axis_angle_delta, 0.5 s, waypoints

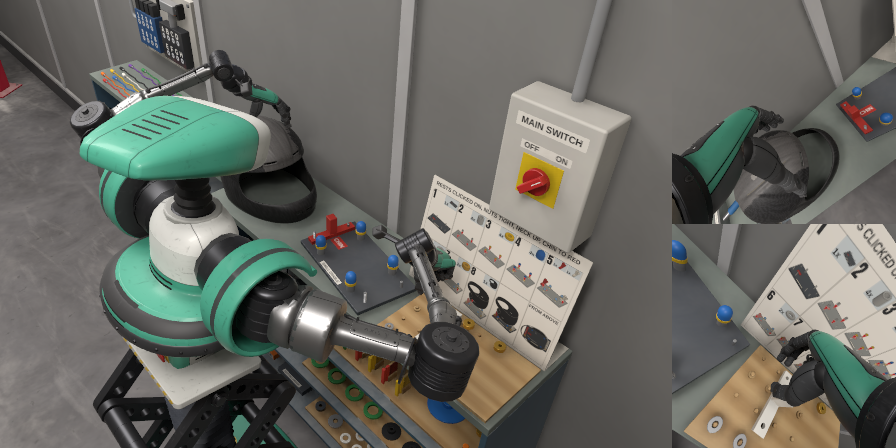R 512 -178 114, 0 0 -100, 98 19 0, 33, tips 15 23 124, 24 71 126, 7 71 125, -10 40 66, -22 39 59. L 464 379 311, -1 0 -100, -99 16 1, 96, tips 15 12 123, 21 -106 124, 4 -106 125, -13 -107 122, -28 -104 102. Base. Camera -300 -809 1095, 50 60 -62, 76 -65 0

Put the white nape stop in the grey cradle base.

right position: -0.4 -6.0 -1.2; rotation: -0.01 0.03 -1.00 11.2; gripper: 3.4; thumb: 0.0 0.0 0.0; index: 0.0 0.0 0.0; middle: 0.0 0.0 0.0; ring: 0.0 0.0 0.0; little: 0.0 0.0 0.0
left position: 0.0 0.0 0.0
